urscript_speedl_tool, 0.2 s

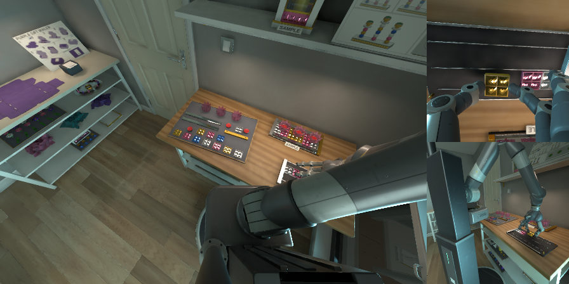R 567 768 243, -7 100 4, -87 -9 48, 42, tips 0 -36 176, 30 99 175, 0 30 177, -30 108 170. Camera 825, 0 85 53, 100 0 0

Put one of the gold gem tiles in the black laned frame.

speedl(in_tool([-0.001, 0.011, 0.052, 0.06, 0.02, 0.00]), a=5)
rq_move(210)
set_thumb([0.000, 0.000, 0.000])
set_index([0.000, 0.000, 0.000])
set_middle([0.000, 0.000, 0.000])
set_ring([0.000, 0.000, 0.000])
